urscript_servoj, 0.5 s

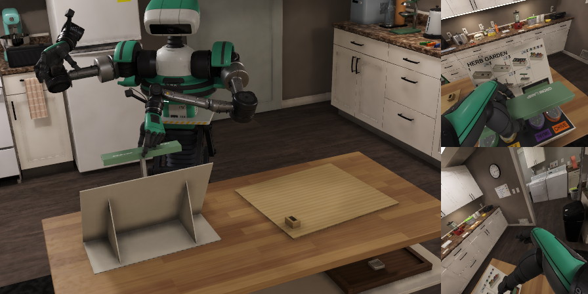R joints 78 55 -37 107 -132 86 -71, 554 -234 542, 68 51 -53, 59 -81 -2, 96, tips 15 -12 123, 21 106 124, 4 106 125, -13 107 122, -28 104 102. L joints 70 23 -73 110 30 -96 112, 476 -11 233, 23 -36 -90, -87 -49 -2, 28, tips 15 -19 124, 15 -79 125, 6 -45 63, -10 -42 56, -22 -41 51. Torso joints 372. Base. Camera 2175 525 983, -91 -14 -39, -13 99 -4
servoj([1.3654, 0.9664, -0.6469, 1.8759, -2.2975, 1.4924, -1.2387]) # right
rq_move(0) # right
set_thumb([0.015, -0.012, 0.123]) # right
set_index([0.021, 0.106, 0.124]) # right
set_middle([0.004, 0.106, 0.125]) # right
set_ring([-0.013, 0.107, 0.122]) # right
set_little([-0.028, 0.104, 0.102]) # right
servoj([1.2225, 0.4001, -1.2784, 1.9235, 0.5229, -1.6737, 1.9498]) # left
rq_move(180) # left
set_thumb([0.015, -0.019, 0.124]) # left
set_index([0.015, -0.079, 0.125]) # left
set_middle([0.006, -0.045, 0.063]) # left
set_ring([-0.010, -0.042, 0.056]) # left
set_little([-0.022, -0.041, 0.051]) # left
set_torso([0.372])
set_base([0.000, 0.000, 0.0000])

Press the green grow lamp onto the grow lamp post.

servoj([1.3650, 0.9669, -0.6460, 1.8741, -2.2965, 1.4908, -1.2397]) # right
servoj([1.2436, 0.3879, -1.2845, 1.9099, 0.5483, -1.6827, 1.9521]) # left
rq_move(219) # left
set_thumb([0.017, -0.049, 0.115]) # left
set_index([0.019, -0.047, 0.116]) # left
set_ring([-0.011, -0.042, 0.057]) # left
set_little([-0.021, -0.041, 0.051]) # left
set_base([0.000, 0.000, 0.0001])
